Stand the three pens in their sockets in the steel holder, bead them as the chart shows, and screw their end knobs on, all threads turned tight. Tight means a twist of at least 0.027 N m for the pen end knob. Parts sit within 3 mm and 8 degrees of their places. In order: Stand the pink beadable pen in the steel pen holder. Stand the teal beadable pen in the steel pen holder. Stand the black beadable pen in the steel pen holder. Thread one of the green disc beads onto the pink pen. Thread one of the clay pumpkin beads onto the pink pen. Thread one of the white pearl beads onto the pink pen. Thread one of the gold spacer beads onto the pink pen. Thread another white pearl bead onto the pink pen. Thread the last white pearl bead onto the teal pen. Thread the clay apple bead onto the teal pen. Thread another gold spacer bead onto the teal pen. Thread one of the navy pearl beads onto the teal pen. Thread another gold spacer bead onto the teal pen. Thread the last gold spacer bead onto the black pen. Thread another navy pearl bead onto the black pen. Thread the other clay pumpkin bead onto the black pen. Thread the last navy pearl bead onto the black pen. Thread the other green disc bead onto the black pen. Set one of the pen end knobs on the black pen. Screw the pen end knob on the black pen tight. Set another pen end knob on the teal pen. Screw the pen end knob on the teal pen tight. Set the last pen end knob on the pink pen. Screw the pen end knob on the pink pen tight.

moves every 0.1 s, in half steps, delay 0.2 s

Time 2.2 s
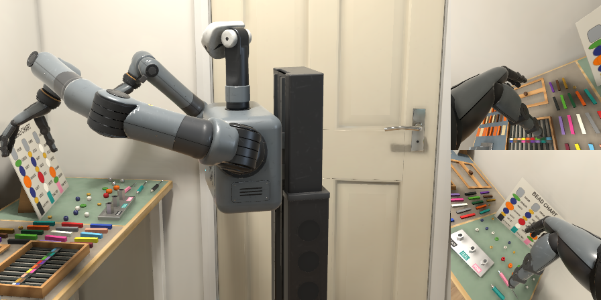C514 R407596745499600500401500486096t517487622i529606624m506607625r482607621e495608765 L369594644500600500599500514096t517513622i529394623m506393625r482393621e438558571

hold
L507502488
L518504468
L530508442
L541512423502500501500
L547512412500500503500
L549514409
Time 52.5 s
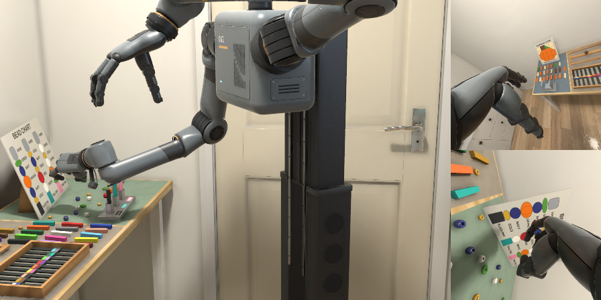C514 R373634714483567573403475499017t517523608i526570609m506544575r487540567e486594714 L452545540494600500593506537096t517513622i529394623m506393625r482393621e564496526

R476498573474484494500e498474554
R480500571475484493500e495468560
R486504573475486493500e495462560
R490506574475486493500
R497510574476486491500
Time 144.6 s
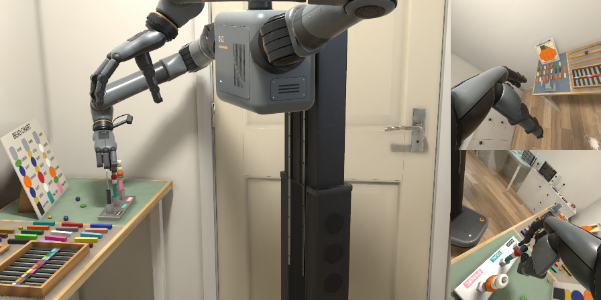C514 R406630715502600495516495401011t517527608i526565609m506544573r487540565e475544758 L452545540494600500593506537096t517513622i529394623m506393625r482393621e564497526

R492456497500512500500m500500501r500500501e503464510
R479472491500532500500e504468508
R467492489500548500500t500501500
R463510491498556499500
R463520491500560500500
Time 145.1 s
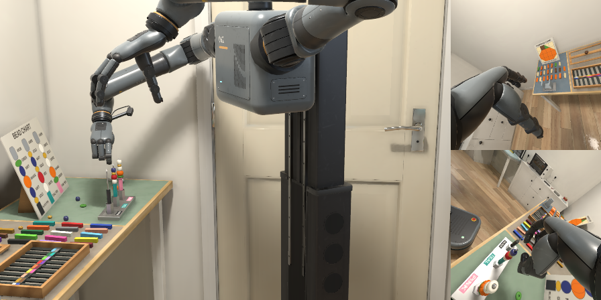C514 R404623714501600495505495400011t518527608i526565609m506544575r487540566e475537760 L452545540494600500593506537096t517513622i529394623m506393625r482393621e564497526

R466524491499560502500
R471522492499558502500e496476502
R473522492502558501500
R475520493502552501500
R480514497500540503500
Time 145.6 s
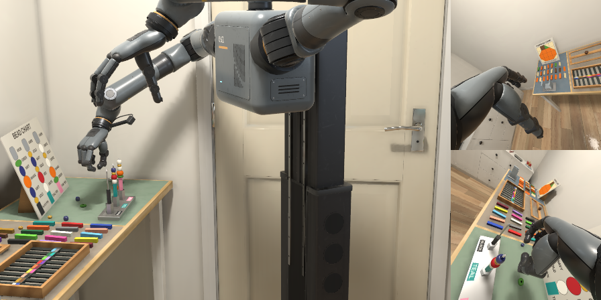C514 R394628712498600495447495415010t518528608i526565609m506544575r487540566e476534760 L452545540494600500593506537096t517513622i529394623m506393625r482393621e564497526

R487510497500530503500e496494499 Le500500500
R492508494499526502500 L499498502
R492510494499530502500 L500498503
R482514496500542503500
R478518498500554503500
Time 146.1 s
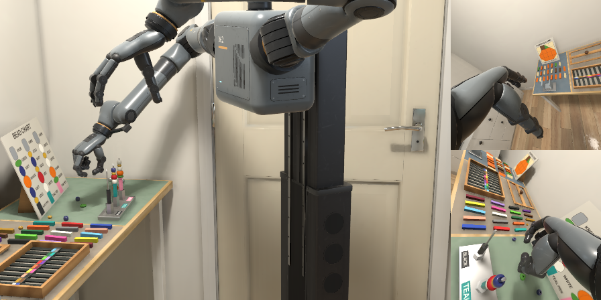C514 R389631710496600495422494438010t518528608i526565609m506544575r487540566e473531760 L452545540494600500593506537096t517513622i529394623m506393625r482393621e564497526

R476518499502560501500
R475518496502560501500
R475520490502560501500 L500502497
R476520489502558501500 L501500498
R477518490500558500500
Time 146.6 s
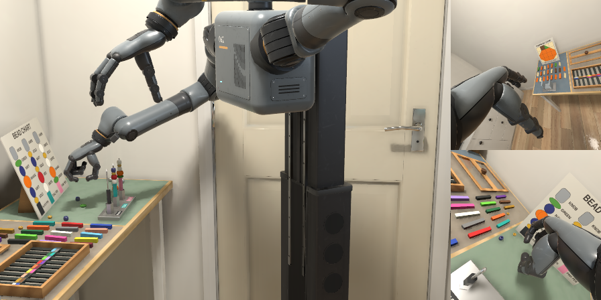C514 R384636709494600498401494485010t518528608i526565609m506544575r487540566e490566751 L452545540494600500593506537096t517513622i529394623m506393625r482393621e564497526

R477518490500560500500
R476520489502560501500
R476520486503558500500e463542425
R474520484501558498500e455530428
R473520486500558500500e447524425
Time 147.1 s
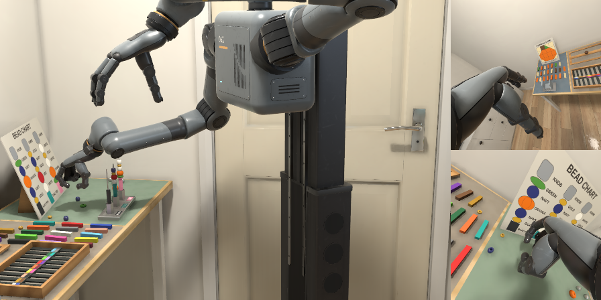C514 R377641707493600501409493540010t518528608i526565609m506544575r487540566e489587730 L452545540494600500593506537096t517513622i529394623m506393625r482393621e564497526

R473520486501558498500e443516424
R473520486501560498500
R470520484502560501500
R467522484503556500500
R466522485501552498500 L499500502
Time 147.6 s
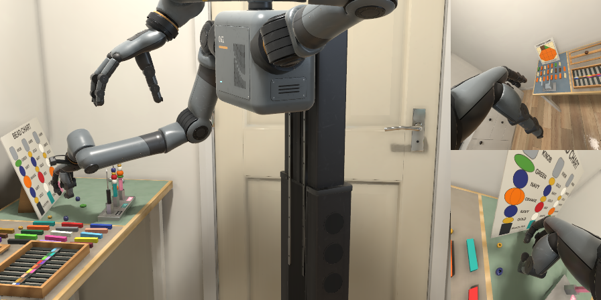C514 R370647704495600504445494583010t518528608i526565609m506544575r487540566e475593710 L452545540494600500593506537096t517513622i529394623m506393625r482393621e564497526

R468520485500546500500 L500500500
R477514490500534500500 L500500500
R485508493500522500500
R494504498500510500500
hold
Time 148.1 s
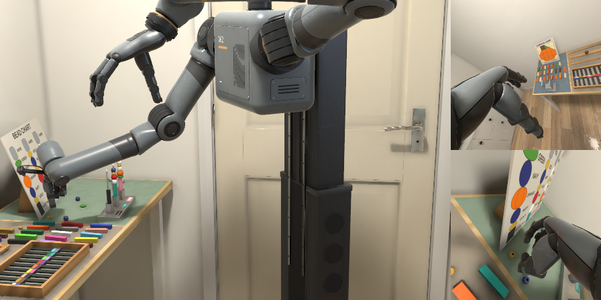C514 R362652700497600507483493598010t518528608i526565609m506544575r487540566e455586692 L452545540494600500593506537096t517513622i529394623m506393625r482393621e564497526

R502498501500500500500
R500498500
R498502499
R494510498
R491516495
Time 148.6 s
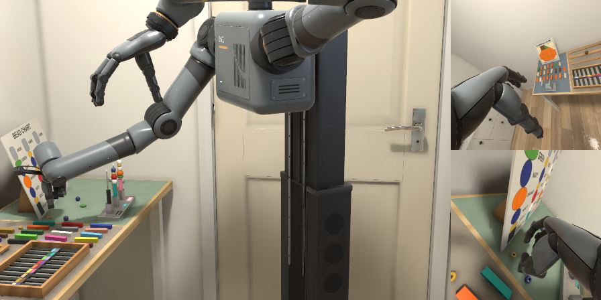C514 R362652700497600507486493599010t518528608i526565609m506544575r487540566e453584690 L452545540494600500593506537096t517513622i529394623m506393625r482393621e564497526

R492520497
R498520499
R500522500
R500522500
R500522500
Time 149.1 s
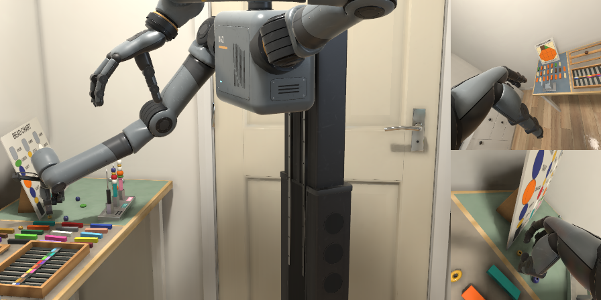C514 R360657699498600507486493599010t518528608i526565609m506544575r487540566e450582687 L452545540494600500593506537096t517513622i529394623m506393625r482393621e564497526

R500518500
R500512500
R500508500
R501504498
hold
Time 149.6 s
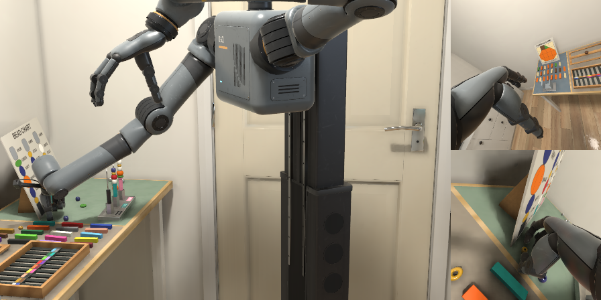C514 R360662700497600507486493599010t518528608i526565609m506544575r487540566e447580684 L452545540494600500593506537096t517513622i529394623m506393625r482393621e564497526

Rt500502500i500497500
Rt500504500i500495500
hold
R500500503i500495500
Ri500495500
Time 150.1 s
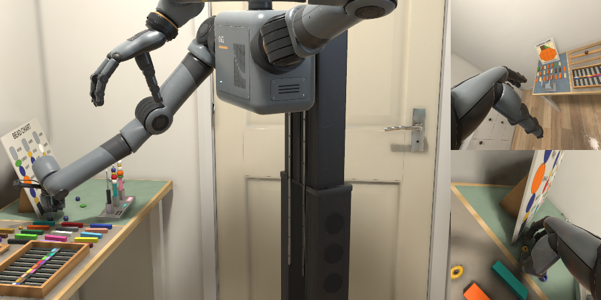C514 R360662699497600506486493599006t518531607i525562609m506544575r487540566e447580684 L452545540494600500593506537096t517513622i529394623m506393625r482393621e564497526

Rt500501500i500495500
Rt500502500i500497500
Rt500500499i500499499m500500499
Rt500502498i500498498m500500497r500500497
hold
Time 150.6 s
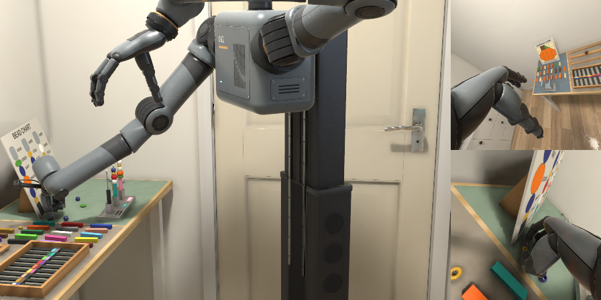C514 R360662700497600507486493599001t518532608i525557609m506544575r487540566e447580684 L452545540494600500593506537096t517513622i529394623m506393625r482393621e564497526

R498500499t501504499i500496499m500500497r500500497
Rm500500497r500500497
Rm500500497r500500497
Ri500496498m500500497r500500497
Rm500500497r500500497
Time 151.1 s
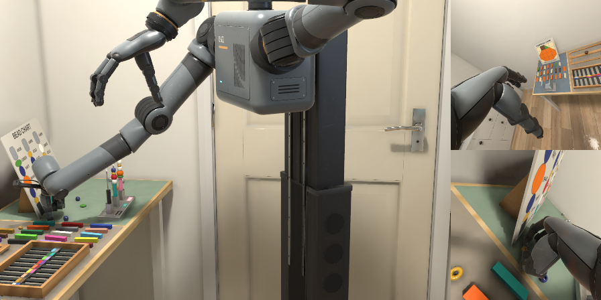C514 R360662700497600507486493599001t517533607i525556609m506544571r487540563e447579684 L452545540494600500593506537096t517513622i529394623m506393625r482393621e564497526

R500498500m500500497r500501498
R500490500
R500480500
R502474501m500501499r500501499
R503472502
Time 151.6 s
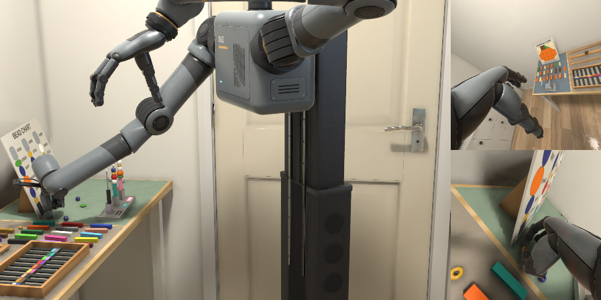C514 R360661699497600507486493599001t518533607i525556609m506544566r487541559e447580685 L452545540494600500593506537096t517513622i529394623m506393625r482393621e564497526

R506460502500498500500
R513448506500494500500
R527432514500492500500
R541422520500490500500e559532552
R551424523501486498500
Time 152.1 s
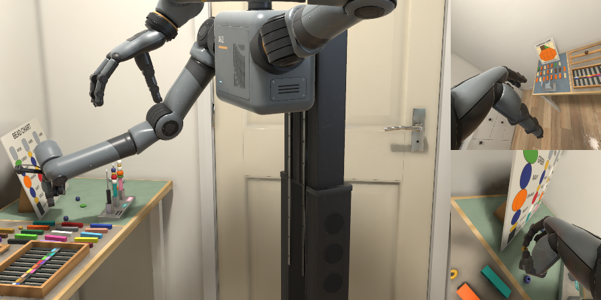C514 R363649700497600506483493598001t518533607i525556609m506545565r487542558e454585690 L452545540494600500593506537096t517513622i529394623m506393625r482393621e564497526

R557430522501486498500
R561436523501486498500
R565442524501484498500
R570450525498484499500
R573458527498484499500
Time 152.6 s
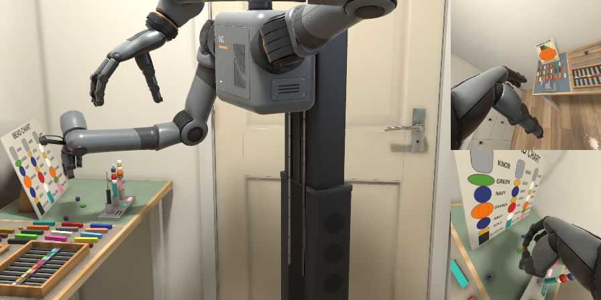C514 R378629706496600506470493595001t518533607i525556609m506545565r487542558e472593703 L452545540494600500593506537096t517513622i529394623m506393625r482393621e564497526

R578468531501486498500e576502545
R580476531501488498500e580496544
R577484528501488498500e582492535
R570492528501490498500e579488529
R554498522498494499500
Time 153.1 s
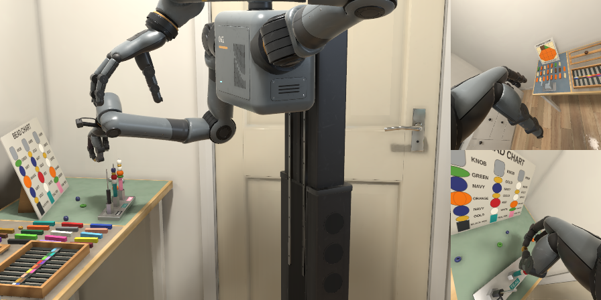C514 R399620714495600506458493590001t518533607i525556609m506545565r487542558e493594715 L452545540494600500593506537096t517513622i529394623m506393625r482393621e564497526

R537500514498496499500
R518500507
hold
hold
hold
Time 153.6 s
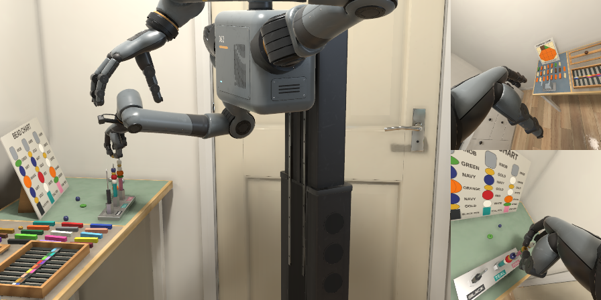C514 R410619718495600505453493588001t518533607i525556609m506545565r487542558e508592720 L452545540494600500593506537096t517513622i529394623m506393625r482393621e564497526

R500502500
R499508494
R497514488
R497516490
R500516497
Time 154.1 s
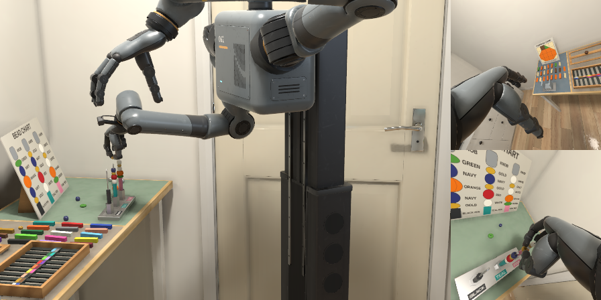C514 R409620717496600505453493588001t518533607i525556609m506545565r487542558e508592719 L452545540494600500593506537096t517513622i529394623m506393625r482393621e564497526

R502514501
R500510503
R500508503
R500510503
R500514500
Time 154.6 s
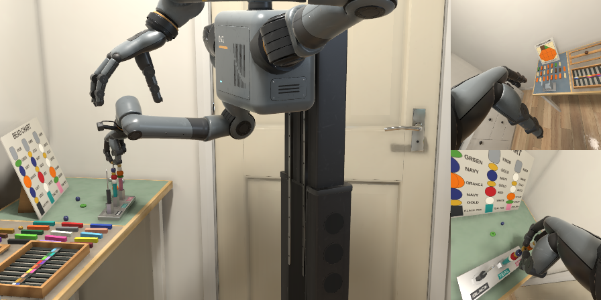C514 R409624717496600505453493588001t518533607i525556609m506545565r487542558e509592719 L452545540494600500593506537096t517513622i529394623m506393625r482393621e564497526

R500514500
R500508500
hold
R501500498
hold
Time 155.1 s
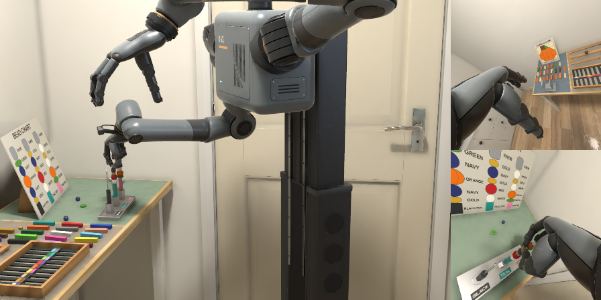C514 R409627717496600505453493588001t518533607i525556609m506545565r487542558e509592718 L452545540494600500593506537096t517513622i529394623m506393625r482393621e564497526

R500500500
hold
Rt500502500i500498499
Rt499500500i500499500
Rt500499500i500501500
Rt500498500i500502500
Rt501497500i500503500
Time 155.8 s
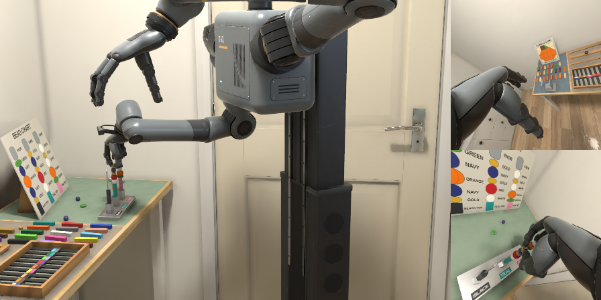C514 R409627717496600505453493588002t517532608i525556609m506545565r487542558e509592718 L452545540494600500593506537096t517513622i529394623m506393625r482393621e564497526

Ri500503500
Rt500496500i500507500m500499503r500499503
Rt500499500m500500505r500499505
Rm500500506r500499505
Ri500501500m500500506r500499505
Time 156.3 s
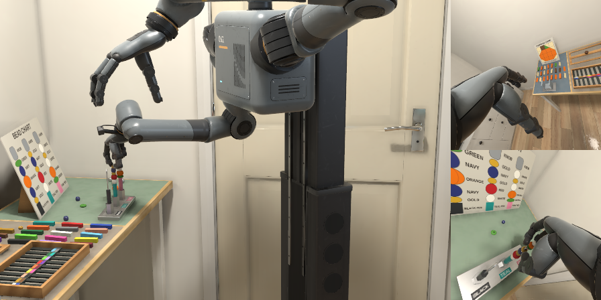C514 R409627717496600505453493588008t517528607i525562609m506544567r487541559e509592718 L452545540494600500593506537096t517513622i529394623m506393625r482393621e564497526

R497486498500502500500t500499500r500499504
R491462495t500499500m500499503e479502501
R472452483500506500500e452508493
R446458465500510500500e419516474
R428468453500514500500e397514459
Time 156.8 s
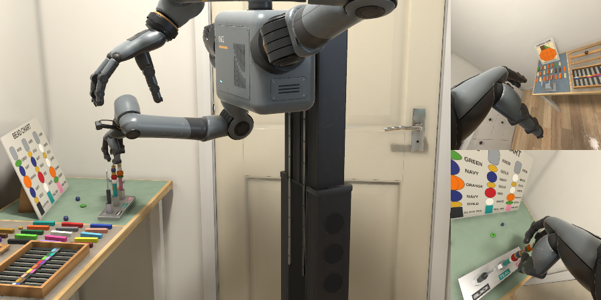C514 R408621716496600505454493589010t517528607i526564609m506544574r487540566e507593718 L452545540494600500593506537096t517513622i529394623m506393625r482393621e564497526

R422474451500516500500
R422478451501518498500
R423478452500518500500
R425476453500518500500
R424476455502520501500e412476430
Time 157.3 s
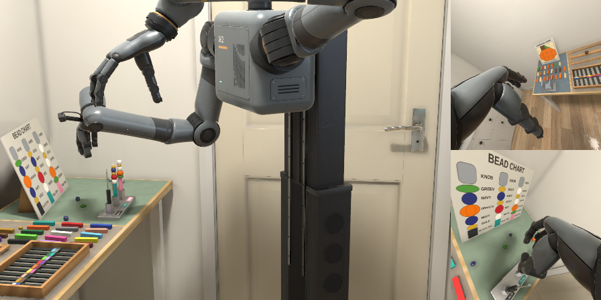C514 R390614705497600506467493594010t517528608i526564609m506544575r487540566e481595707 L452545540494600500593506537096t517513622i529394623m506393625r482393621e564497526

R425478453500520503500e418468427
R426478451499518502500
R423476452500518500500
R423474452500518500500
R428474453499516502500
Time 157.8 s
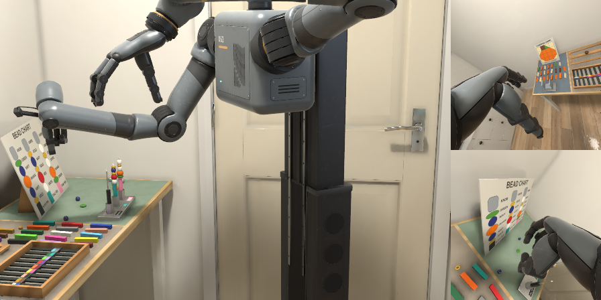C514 R367607690498600507487493599010t517528608i526564609m506544575r487540566e456587689 L452545540494600500593506537096t517513622i529394623m506393625r482393621e564497526

R432474456500512503500
R443478465500510503500
R460484476499506502500
R477492487
hold
